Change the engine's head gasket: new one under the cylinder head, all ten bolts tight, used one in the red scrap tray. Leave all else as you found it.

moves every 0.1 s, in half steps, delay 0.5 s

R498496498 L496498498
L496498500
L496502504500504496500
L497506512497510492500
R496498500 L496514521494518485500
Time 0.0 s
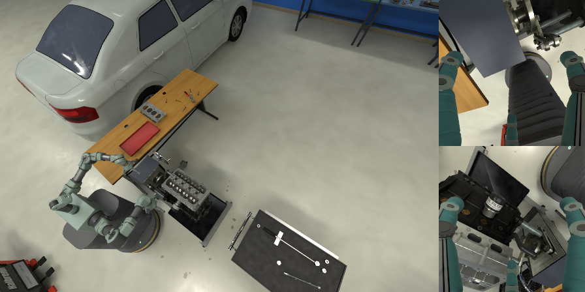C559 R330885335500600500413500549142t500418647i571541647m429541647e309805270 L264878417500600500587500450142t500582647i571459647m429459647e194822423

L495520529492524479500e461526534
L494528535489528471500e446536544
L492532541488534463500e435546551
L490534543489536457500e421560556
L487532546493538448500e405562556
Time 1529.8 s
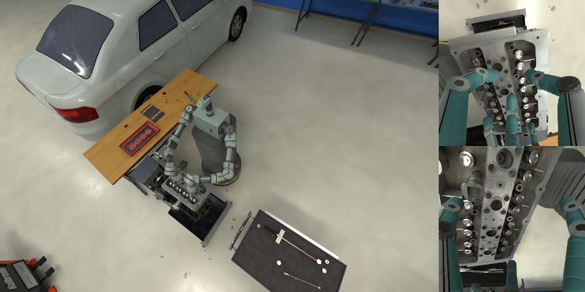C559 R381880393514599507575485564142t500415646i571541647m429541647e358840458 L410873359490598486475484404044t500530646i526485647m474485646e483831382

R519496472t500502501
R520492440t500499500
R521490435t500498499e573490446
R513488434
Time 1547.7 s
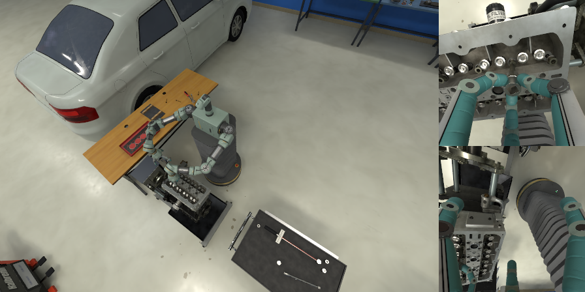C559 R332871441514599506575486565142t500418646i571541647m429541647e318831506 L365885387490598486404494527016t500517645i514492645m487492644e441838399

L511438509500492500500
L509456507505456506500
L506474503509412511500t500473483m525520478
L504492504514378517500
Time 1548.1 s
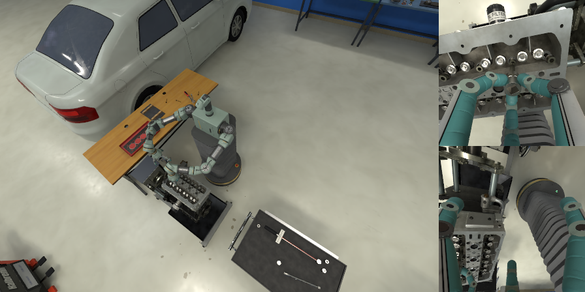C559 R332871442514599506575486565142t500418646i571541647m429541647e318831506 L365881388490598486404494527016t500517645i514493645m487492644e441835398

L502496502514366519500
L502496502512366521500
L500496504512370521500
L482496518510398515500
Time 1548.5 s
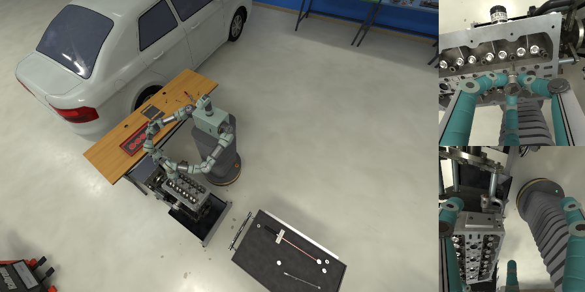C559 R332871442514599506575486565142t500418646i571541647m429541647e318831506 L366872389490598485401492514016t500517645i514493645m487492644e441828397

L461496532507428511500
L442496544505452508500
L437496547503460506500
L437496547503462506500
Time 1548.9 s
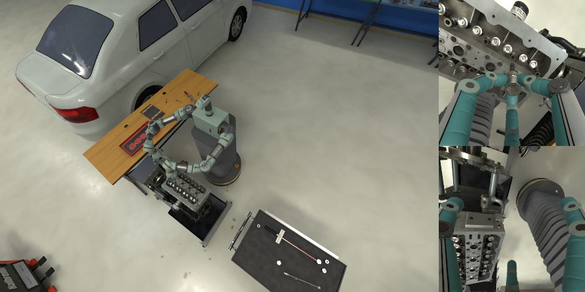C559 R332871442514599506575486565142t500418646i571541647m429541647e318831506 L366872389491599486416485448016t500517645i514493645m487493644e442824397

L440496544503466506500
L461500530503476506500
L482502516
hold
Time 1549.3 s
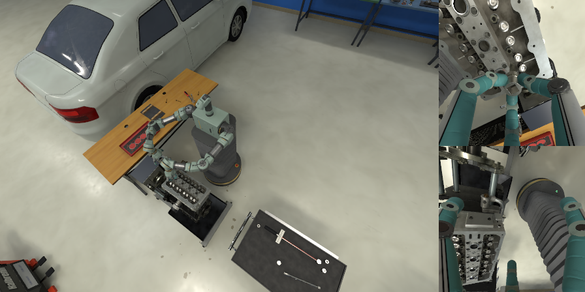C559 R332871442514599506575486565142t500418646i571541647m429541647e318831506 L359872394490598486457483411016t500517645i514493645m487493644e434821402

R504496500 L504500502
hold
hold
hold
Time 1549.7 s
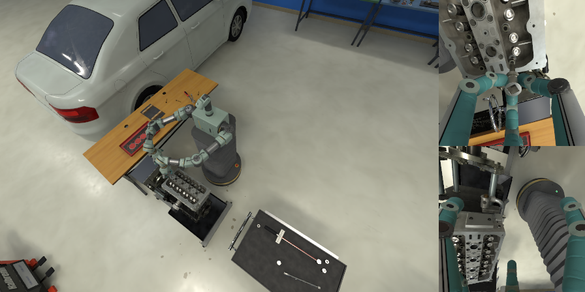C559 R332871442514599506575486565142t500418646i571541647m429541647e318831506 L349872401491598485474483405016t500517645i514493645m487493644e425820410

hold
hold
R506496499
hold
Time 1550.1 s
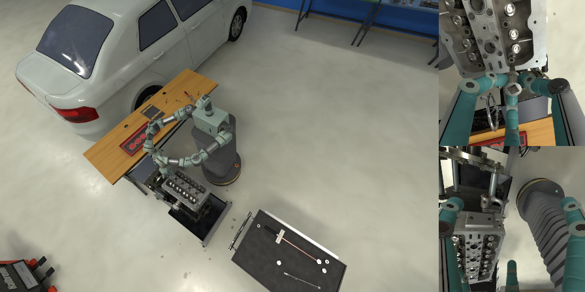C559 R332871441514599506575486565142t500418646i571541647m429541647e318831506 L349873401490598486475484405016t500517645i514493645m487493644e425820410

R506496499
Li475520479
hold
hold
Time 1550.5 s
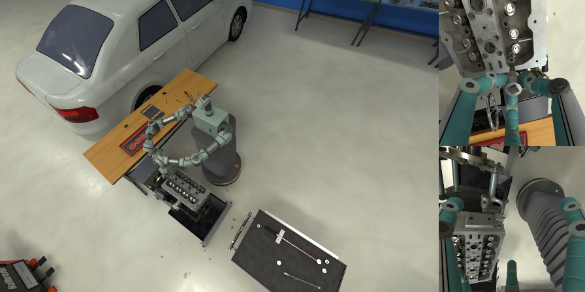C559 R332871442514599506575486565142t500418646i571541647m429541647e318831506 L348873401490598486475484405016t500517645i514493645m487493644e425820410

L504508502496498496500
L502520502491498493500
L502526504491498493500
L502520502
L504510502
Lt500472482m524521478
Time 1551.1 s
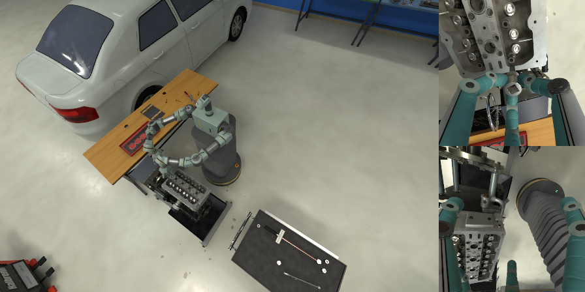C559 R332871441514599506575486565142t500418646i571541647m429541647e318831506 L348873401490598486475484405016t500517645i514493645m487493644e425820410

hold
hold
hold
L504494502500500504500
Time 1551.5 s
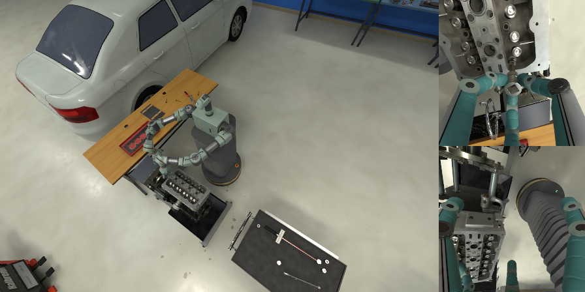C559 R332871441514599506575486565142t500418646i571541647m429541647e318831506 L348877401494598482475481405016t500517645i514493645m487493644e423822413

L504494502503500506500
L506494501503500506500
hold
hold
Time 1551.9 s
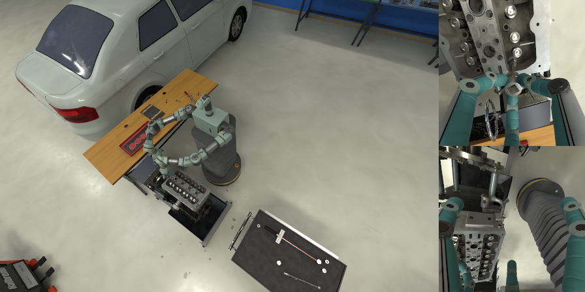C559 R333871441514599506575486565142t500418646i571541647m429541647e318831506 L348878401494598481475480405016t500518645i514493645m487493644e423823413

hold
L502500502
L502502502
L504504502500502502500
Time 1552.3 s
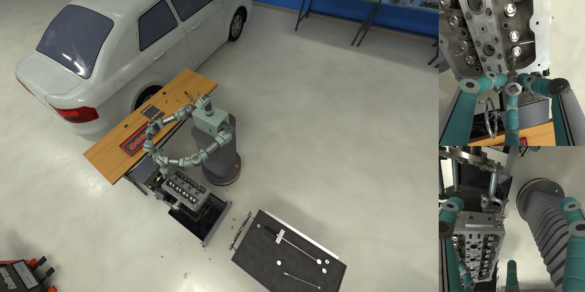C559 R332871441514599506575486565142t500418646i571541647m429541647e318831506 L348877401491598483476481405016t500518645i514493645m487493644e424823411

L504504502500506500500
L506502499498514498500
L504502500498520496500
L504500500496526496500
L504500502498528496500
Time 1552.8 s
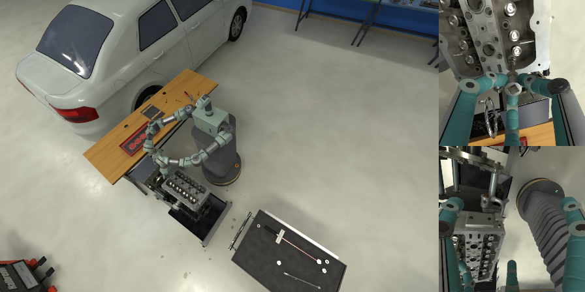C559 R332871441514599506575486565142t500418646i571541647m429541647e318831506 L348878401491598483476481405016t500518645i514493645m487493644e425823411

L506500501498530496500
R504498500 L506502499498528496500t500471481i475521479
L506502499498528496500
L504502500498528496500
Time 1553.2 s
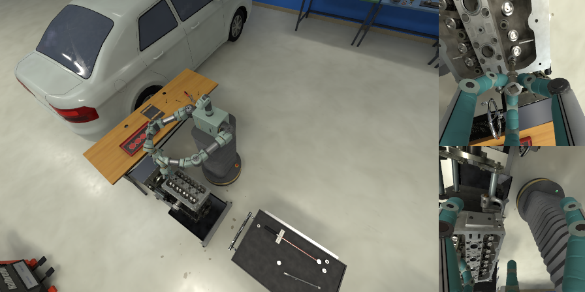C559 R333871441514599506575486565142t500418646i571541647m429541647e318831506 L348879401491598483469481407016t500518645i514493645m487493644e425824411

L504502502498530496500
L504502502498530496500
L504502502498528496500
L504502500498528496500
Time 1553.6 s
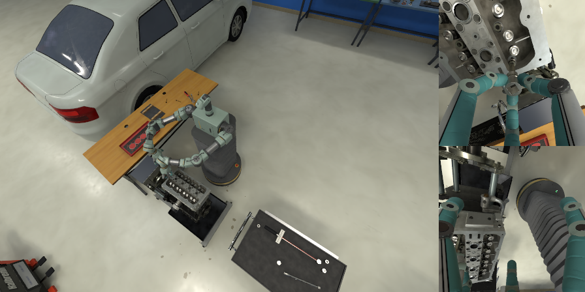C559 R333871441514599506575486565142t500418646i571541647m429541647e318831506 L348879400490598482452480415016t500518645i514493645m487493644e425825411

L504504500498524496500
L504506500498520496500
L504506502500512498500
L504506502t500470480
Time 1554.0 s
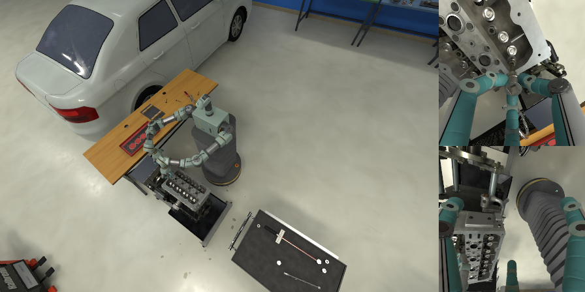C559 R333871441514599506575486565142t500418646i571541647m429541647e318831506 L348879401489598483437480425016t500518645i514493645m487493644e426826410

L504506502500502500500i474521478
hold
hold
L504502502
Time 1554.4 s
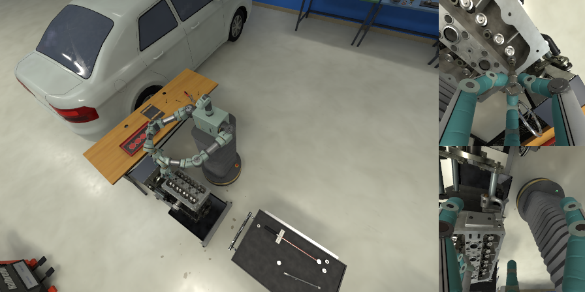C559 R333871441514599506575486565142t500418646i571541647m429541647e318831506 L348879400489598483427480435016t500518645i514493645m487493643e425826410

L506496501
L506492501
L504490502500498500500
L504488504502488502500
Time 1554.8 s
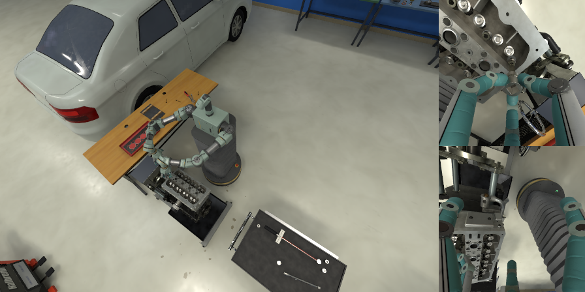C559 R333871441514599506575486565142t500418646i571541647m429541647e318831506 L348879400489598483426480436016t500518645i514493645m487493643e426827410

L505490506502474504500
L504492504505464506500
L504496502503462506500
L502496502505462506500
L502496502503462506500
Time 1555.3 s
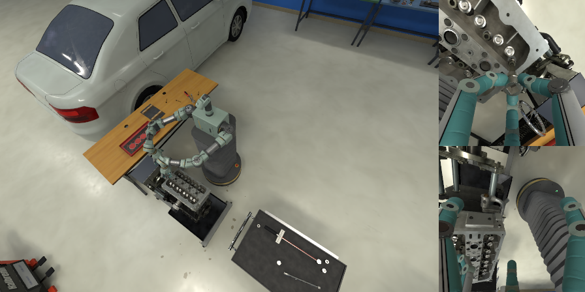C559 R332871441514599506575486565142t500418646i571541647m429541647e318831506 L348879400489598483426480436016t500518645i514493645m487493644e426826410

L504496502505460508500
L504496502503460508500e494490505
L506496501505462506500t500470479m524521479
L504494504503464506500
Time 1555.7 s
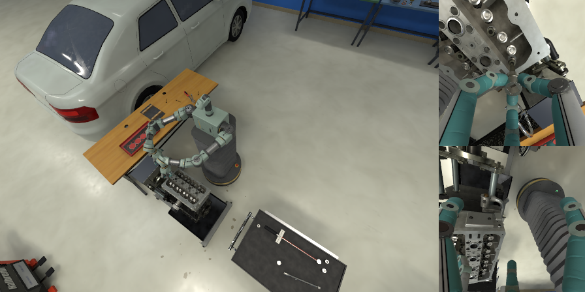C559 R333871441514599506575486565142t500418646i571541647m429541647e318831506 L348878401490598483439480423016t500518645i514493645m487493644e425825410

L504496504502474504500
hold
Lt500468478i473522477m525522478
Lt500468477i472523476m526522477
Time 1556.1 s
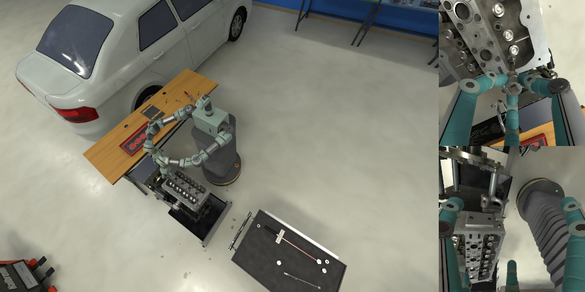C559 R333871441514599506575486565142t500418646i571541647m429541647e318831506 L348878401490598483462480410016t500518645i514493645m487493644e425823411

hold
hold
L504494502500500498500
L506494499
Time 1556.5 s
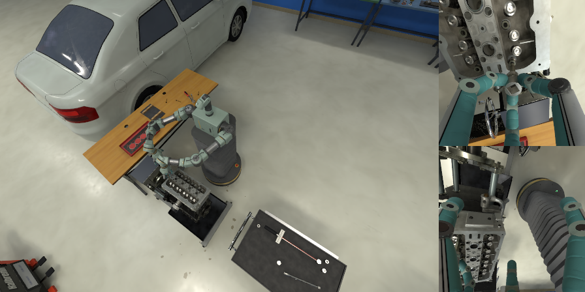C559 R333871441514599506575486565142t500418646i571541647m429541647e318831506 L348878401491598482476481405016t500518645i514493645m487493644e425823411

Lt500468478i473522476m525522478
L506494499500500498500
hold
hold
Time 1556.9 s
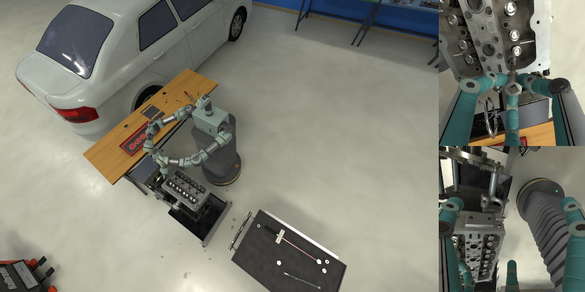C559 R333871441514599506575486565142t500418646i571541647m429541647e318831506 L348878401491598482476481405016t500518645i514493645m487493644e425823411

hold
L502500502
L502504502
L502506502500502500500
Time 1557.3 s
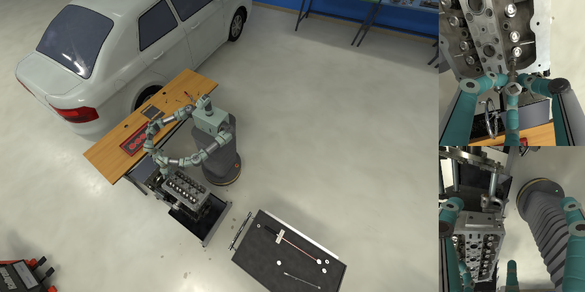C559 R333871441514599506575486565142t500418646i571541647m429541647e318831506 L348877401492598482476481405016t500518645i514493645m487493644e424822411

L504504502500504500500t500469478i474522477m524522478
L504502502498512498500
L504500502498520498500
L504500502498528496500
L506498501498530496500t500468478i473523476m525522478
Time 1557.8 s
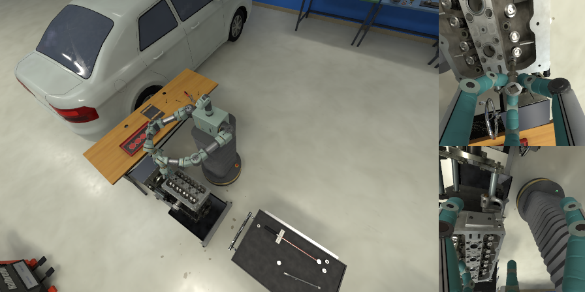C559 R333871441514599506575486565142t500418646i571541647m429541647e318831506 L348878401493598482475481405016t500518645i514493645m487493644e424823412

L506498501496530496500
L506498501496528496500
L504498502498528496500
L504496502498528496500
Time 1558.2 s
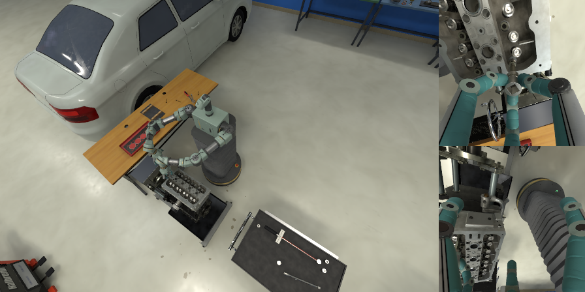C559 R333871441514599506575486565142t500418646i571541647m429541647e318831506 L348879401492598482468481407016t500518645i514493645m487493644e424824412

L504496502498528496500
L504496500498528496500
L506496499498528496500i474523477m524521479
L506498499498528496500
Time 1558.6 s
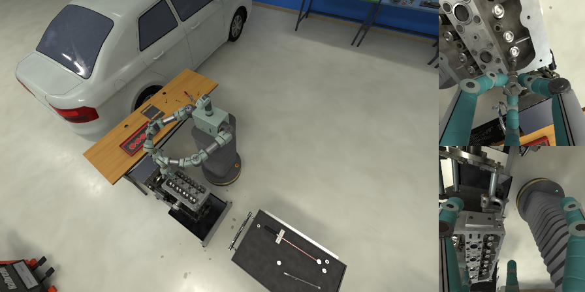C559 R333871441514599506575486565142t500418646i571541647m429541647e318831506 L348879401492598482451480415016t500518645i514493645m487493644e424825412

L506498501496524496500
L504500502498520498500
L504498502498512498500
L504498502500506500500
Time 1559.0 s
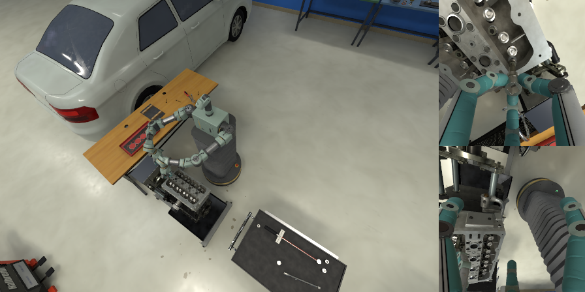C559 R333871441514599506575486565142t500418646i571541647m429541647e318831506 L348880400491598482437480425016t500518645i514493645m486494644e424825412

hold
hold
hold
L504498502500502500500t500483491i485512491m514511492
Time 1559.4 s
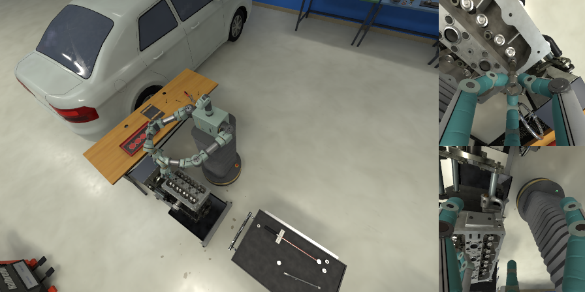C559 R333871441514599506575486565142t500418646i571541647m429541647e318831506 L348880400491598481428481434016t500518645i514493645m486493644e425826411

L504500502500504500500t500499500i499500500m501500500
L504502502t500501500i501500500m499500500
Lt500502500i502499500m498499500
Lt500503499i503499499m497499499
Lt500508500i509495500m492495500
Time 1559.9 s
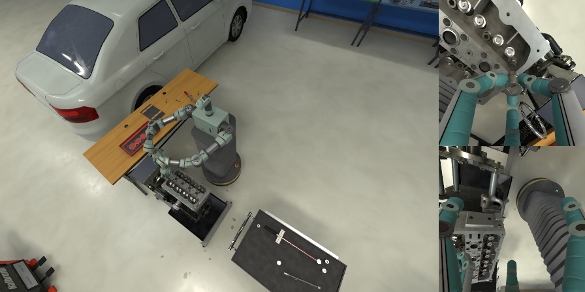C559 R333871441514599506575486565142t500418646i571541647m429541647e318831506 L348880400490598482426481436016t500518645i514493645m486493644e425826411

Lt500510501i510494501m491494502
L506492501t500506501
L509468505m496497502
R508498497 L517444504500498500500
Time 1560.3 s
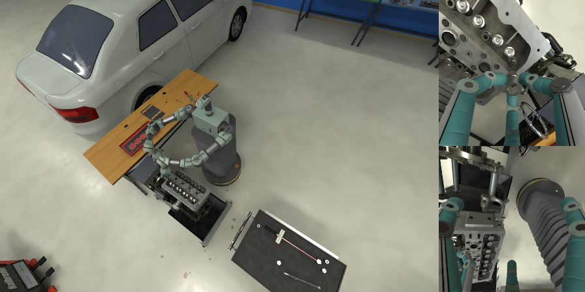C559 R333871441514599506575486565142t500418646i571541647m429541647e318831506 L348881400490598482425481437023t500521646i516491645m484492644e425827411

R534502476 L543446485502486502500m499499500
R565508453 L574466460504474504500m499499500
R590514434e536520422 L598488437507464505500
R597516426e543520413 L607494428507462507500e595494428
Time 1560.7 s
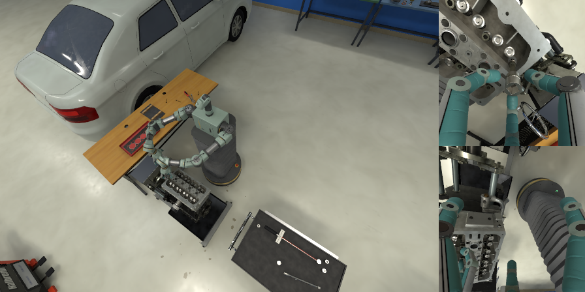C559 R333871441514599506575486565142t500418646i571541647m429541647e318831506 L348880400490598482425481437041t500530646i525486646m476487646e425827411

R597516428e549522412 L607496430507460507500
R591514432 L606494435507460507500
R575516448 L604494437507460505500
R555518464 L604494437507460505500
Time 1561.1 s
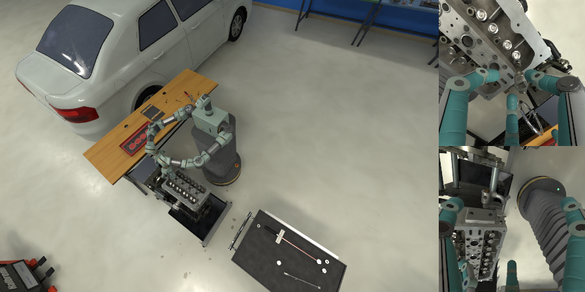C559 R341873435514599506575486565142t500418646i571541647m429541647e321832498 L358873395490598482433481428043t500530646i526486646m474485647e434823402

R543514489 L604496435507460505500
R540510502 L596496438507464505500
R535502492 L568496455504474504500
R527496471 L536496478
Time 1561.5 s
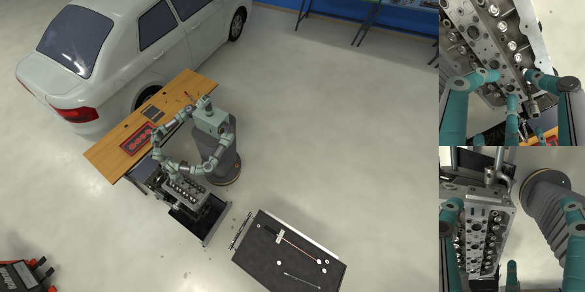C559 R356876423514599506575485565142t500418646i571541647m429541647e329834485 L376873383490598484453481414043t500530646i526486646m474485647e452821390

R521492456 L510498497
R519492452
R521492450
R516490446t500495499
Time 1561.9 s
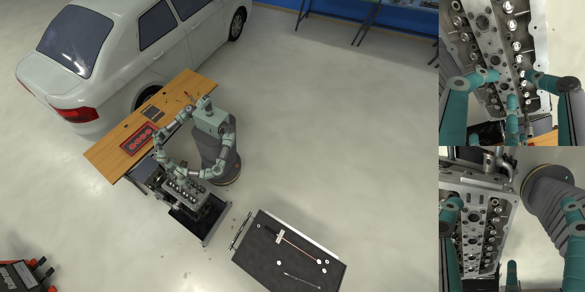C559 R362878421514599506575486565142t500418646i571541647m429541647e331836482 L391872373490598485472483406043t500530646i526486646m474485647e465821385

R496488446t500493498
R475488456t500497499
R467492491t500500499
R473498527t500501500e484512518
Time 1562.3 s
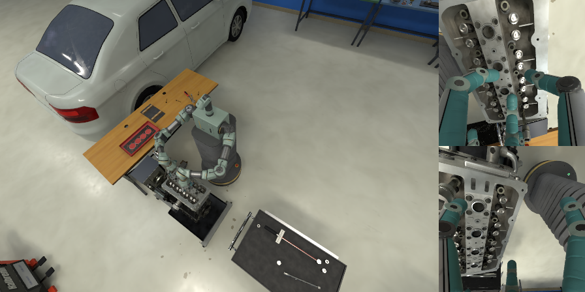C559 R367878413514599506575485564142t500423648i571541647m429541647e337835474 L393872371490598485475483405043t500530646i526486646m474485647e469821384

R479500552
R480502558
R480502556
R482506558
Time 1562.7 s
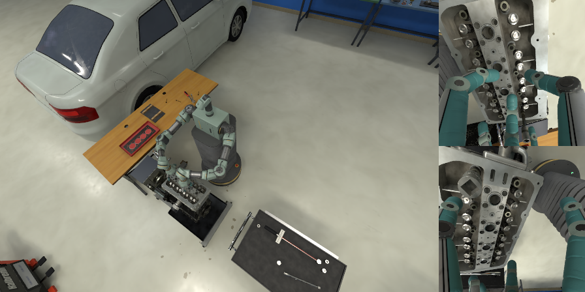C559 R365876404514599507575485565142t500417646i571541647m429541647e342833469 L393873371490598486475483405043t500530646i526486646m474485647e469821384

R506506558t500508504
R529508549t500508504
R536502516t500502501
R530498479
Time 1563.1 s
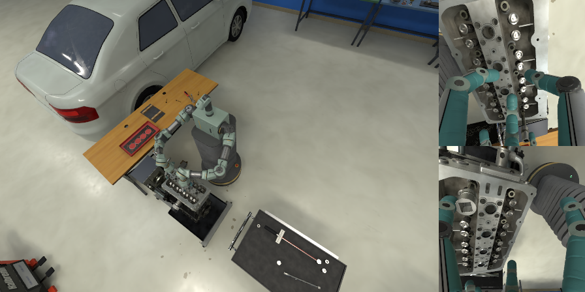C559 R361877412513599505575486565142t500411644i571541647m429541647e335835476 L393873371490598485475483405043t500530646i526486646m474485647e470821384

R521492454t500498499
R521492448
R523492449
R519490448
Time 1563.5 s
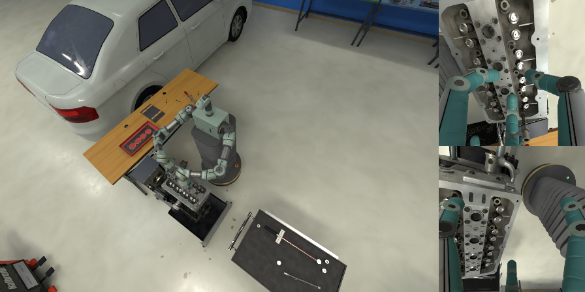C559 R363878421514599505575486565142t500420648i571541647m429541647e331836482 L393872372490598485475483405043t500530646i526486646m474485647e470821384

R497488448t500494498
R475488456t500498499e536498464
R467492489
R475498527t500501500
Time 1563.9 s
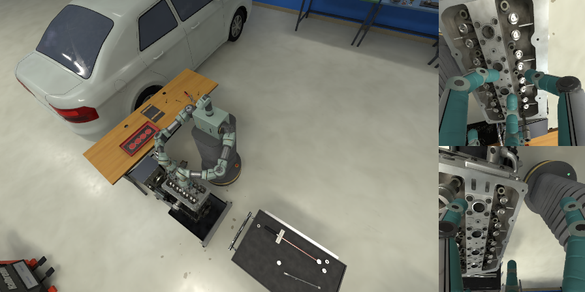C559 R367878413514599506575485564142t500422648i571541647m429541647e337835474 L393872371490598485475483405043t500530646i526486646m474485647e469821384

R479502552
R480502558
R478504557
R482504558
